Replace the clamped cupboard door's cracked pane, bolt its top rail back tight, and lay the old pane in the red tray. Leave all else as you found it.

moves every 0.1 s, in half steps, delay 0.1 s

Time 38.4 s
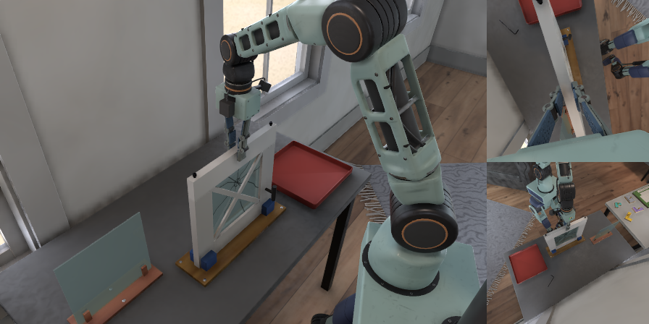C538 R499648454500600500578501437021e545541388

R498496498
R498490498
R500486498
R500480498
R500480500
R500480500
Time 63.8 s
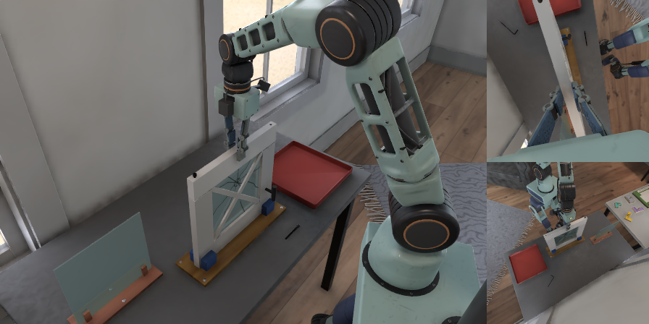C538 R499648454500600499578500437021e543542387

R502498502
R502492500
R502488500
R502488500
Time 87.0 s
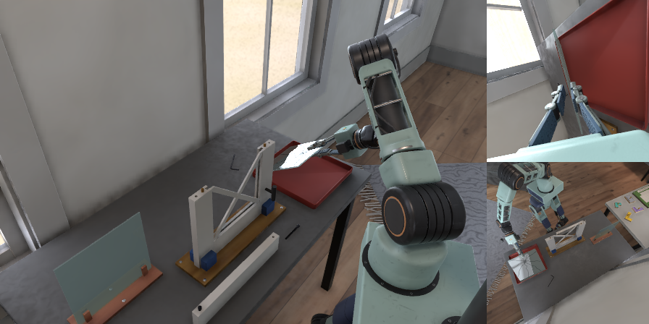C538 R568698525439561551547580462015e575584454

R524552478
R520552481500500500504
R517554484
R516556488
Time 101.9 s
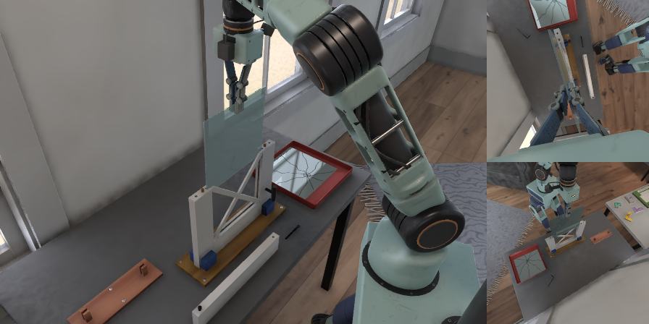C538 R499613453499600500578501438003e534546372

hold
R500506500
R502518500
R502538500
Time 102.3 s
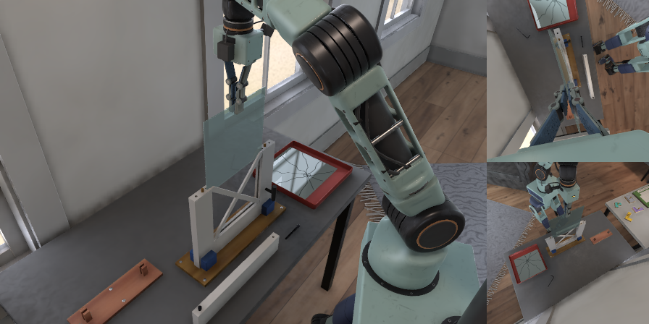C538 R499614453499600500578500438003e533546372

R500554500
R500566500
R500572502e477518497
R500574502
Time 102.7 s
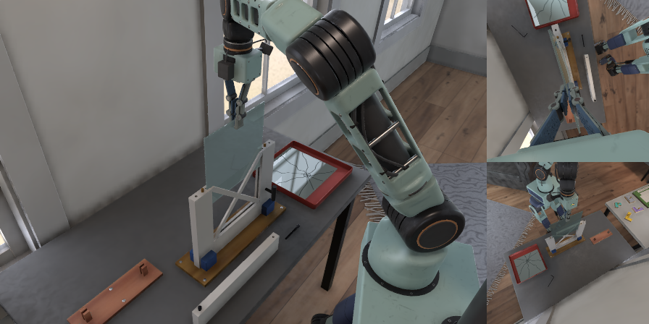C538 R499628453499600500578500438003e529549372

R500574500
R500570500
R500570500
R500562502
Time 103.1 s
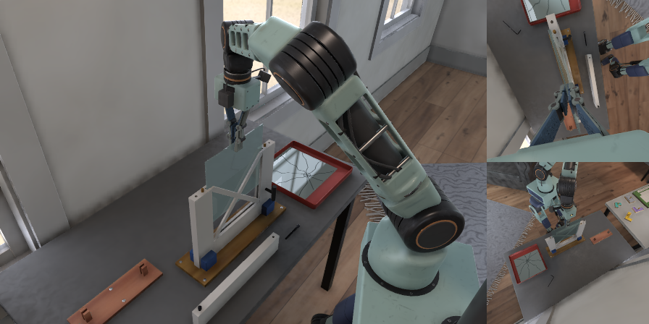C538 R499646454499600500578500438003e524553373

R500548500
R500532500
R500520500
R500506500
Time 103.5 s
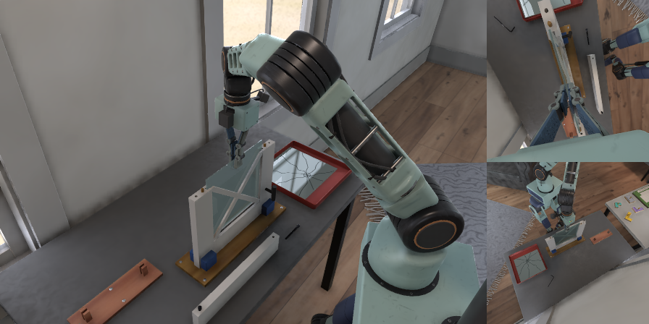C538 R499657454499600500578500438003e521556375

R500498500
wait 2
R500496500
R500498500
R500502500
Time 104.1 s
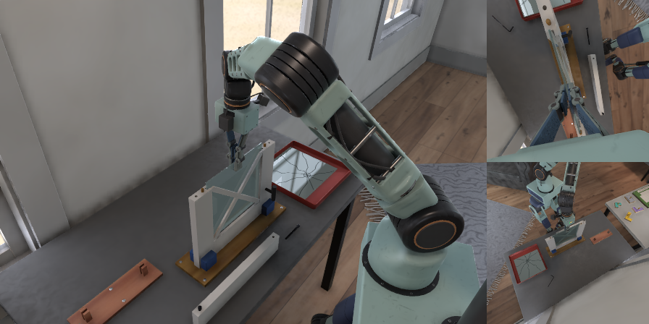C538 R499658454499600500578500437003e521556375

R500504500
R500506500
R500506500e491508498
R500506500e491508498
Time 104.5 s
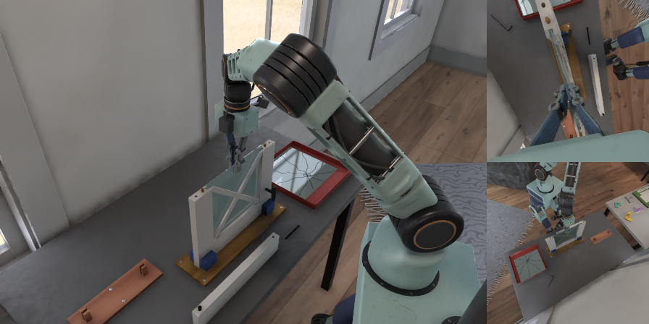C538 R499660454499600500578500438003e520557375

R500508500e496504499
R500512500502500500500e496504499
R500496500
hold
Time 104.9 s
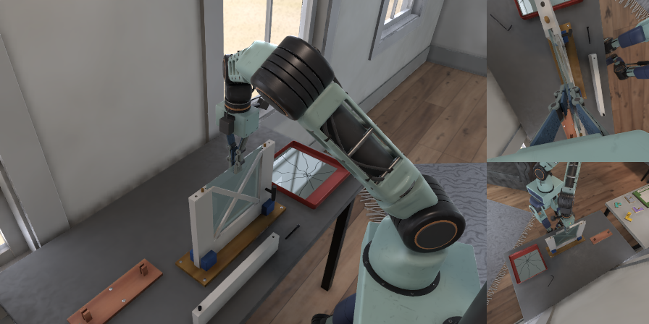C538 R499660454499600500578501437003e520557375

hold
hold
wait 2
R500500500502500500514
hold
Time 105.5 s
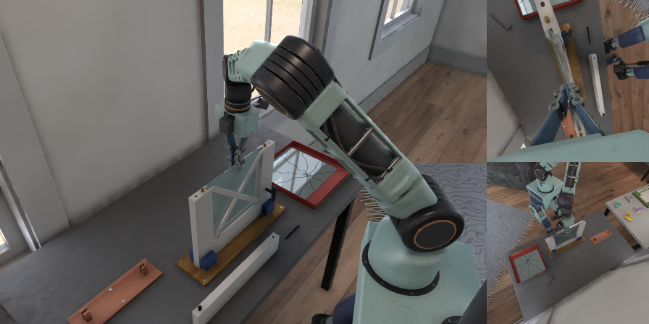C538 R499660454499600500578501437005e520557375

hold
hold
hold
hold
R500494500
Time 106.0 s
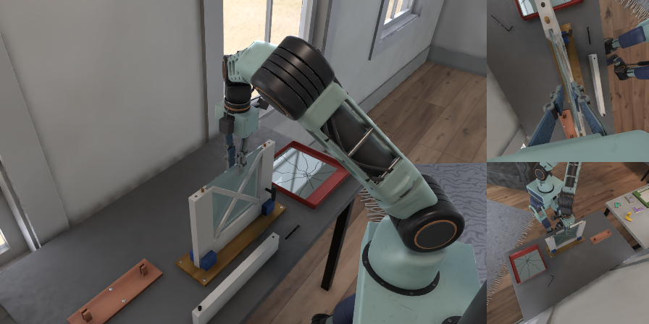C538 R499660454499600501578501437020e520557375

R500486500
R500468500
R500446498
R503442477
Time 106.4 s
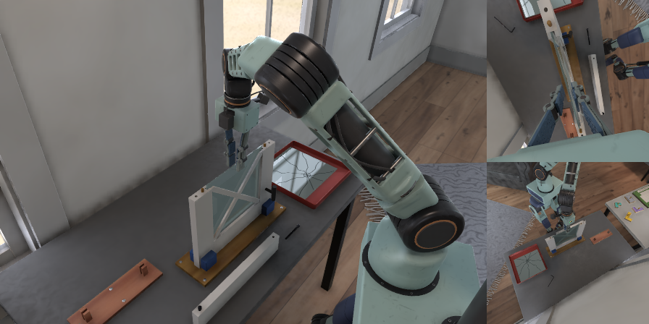C538 R499653454499600501578501437020e522555374

R506454441
R508474412e542472429
R509490400e544476421
R510500395e549478424
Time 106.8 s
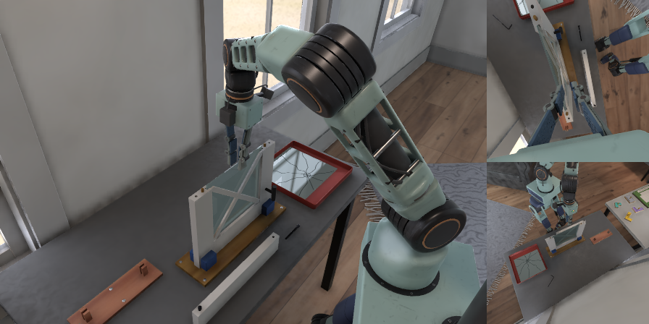C538 R501646437499600501578502437020e532548359

R512506393498500498500e553482425
R511520397498500498503e545492433
R507542410e529502445
R506568431498500498507e506510462
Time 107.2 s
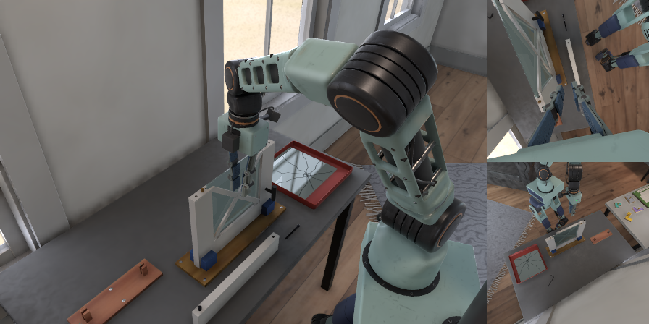C538 R503651415499600501578501437023e542546344

R503588458e477518489
R502598481498500498505e457524509
R501604494e443530521
R500602500500500500505e438534526
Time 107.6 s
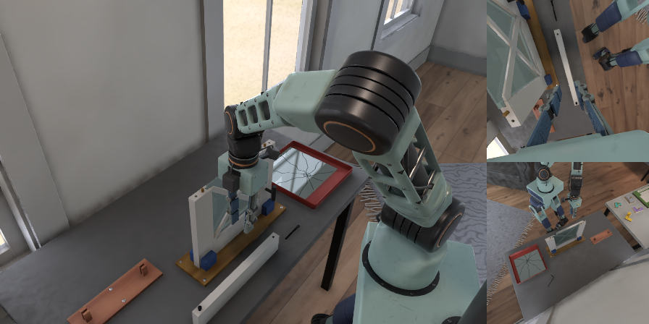C538 R504672409500600500578500437033e533552344

R500604502e437540528
R500596500500500502503e443542529
R500582500
R500560500
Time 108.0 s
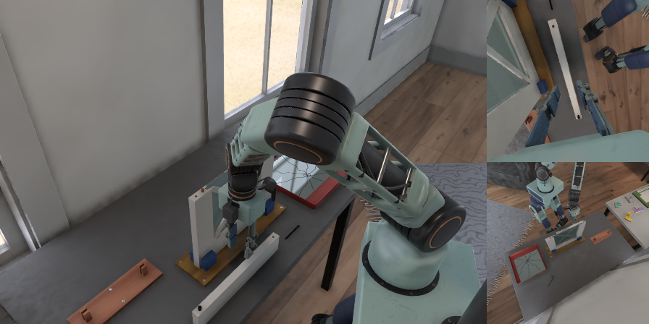C538 R504693409500600500578500437041e520561350

R500538500
R500520500500500500500
hold
R498500500
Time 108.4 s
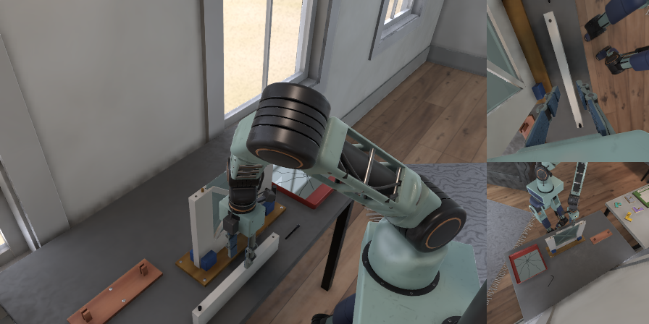C538 R504699409500600500578500437041e517564352

hold
R500500500
R500504500
R500514500
R500528500500500500495
R498544500
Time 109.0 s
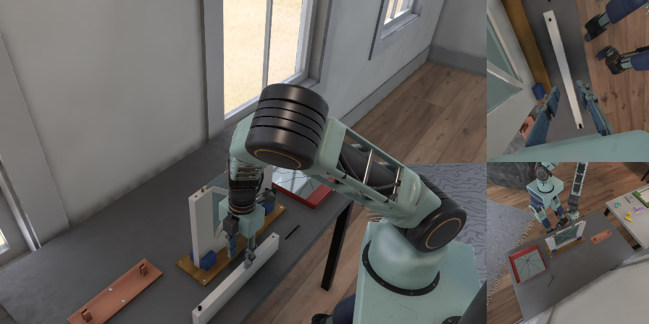C538 R504701410500600500578500437041e515566354

R498554500
R500556500e468540515
R500548500e473536510
R500532500e484524510
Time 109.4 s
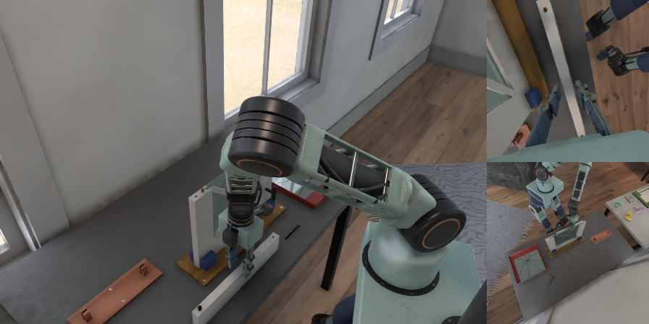C538 R504713409500600500578500437036e509574357

R500518500
hold
hold
R500500500
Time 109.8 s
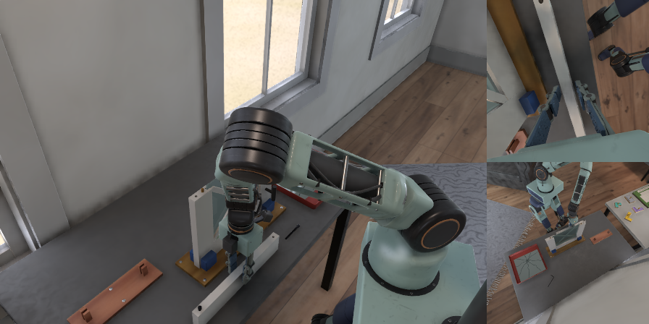C538 R503716409500600500578500437036e508575358

R500500500500502500464
hold
R500500500500500500500
hold
hold
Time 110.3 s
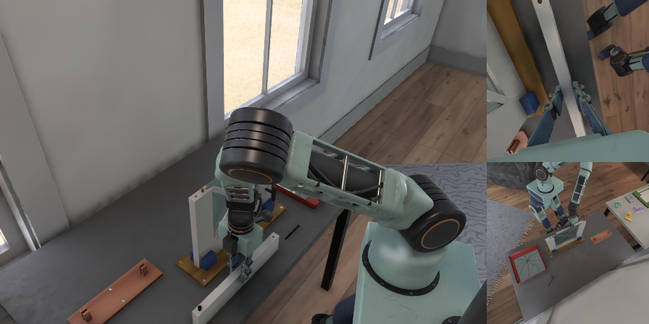C538 R503716409500600500577500437022e507576358

hold
hold
hold
R500490500
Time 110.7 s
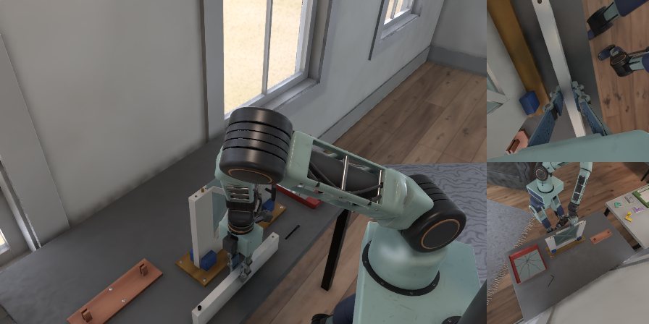C538 R503716409500600500577500437021e508576358

R500476500
R500454500
R500430500
R500410500e549444471
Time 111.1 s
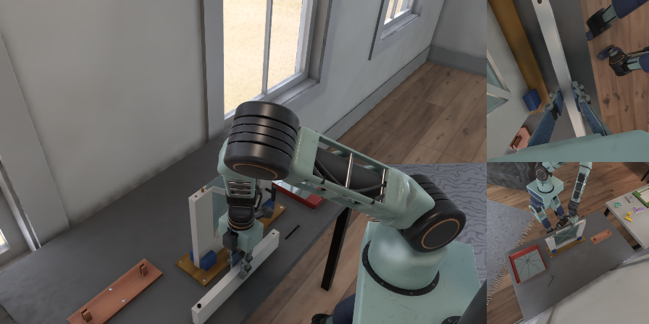C538 R503709409500600500577500437021e513568356

R500398500e558442465
R500396498e562444466
R500396500e565448470
R500392500e566452473
